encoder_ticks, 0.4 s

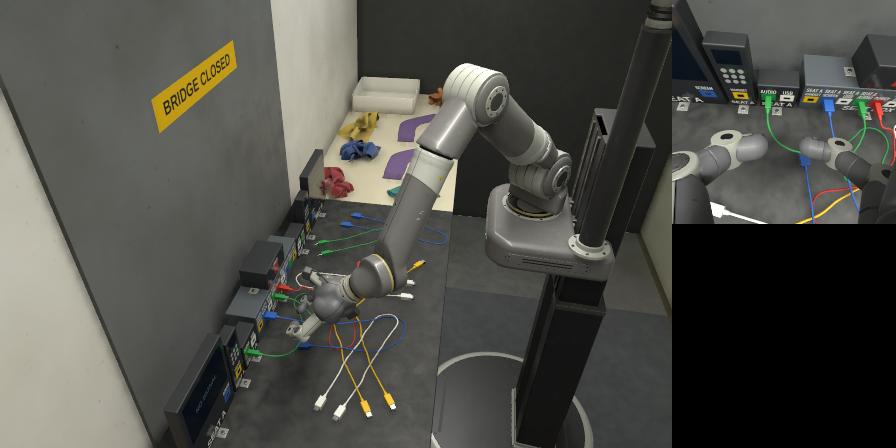R joints -52 41 1 109 97 -44 56, 577 409 165, 74 -1 -67, 2 -100 4, 30, tips 0 -28 157, 30 125 156, 0 25 160, -30 123 158. Torso joints 868. Camera 225 1206 1047, 24 -78 -58, -96 -27 -3
1460,2516,2065,3284,3150,1547,2682,30,0,-28,157,30,125,156,0,25,160,-30,123,158,868

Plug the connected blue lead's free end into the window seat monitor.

1528,2506,2084,3377,2951,1562,2778,30,0,-27,158,30,125,157,0,25,160,-30,126,157,868
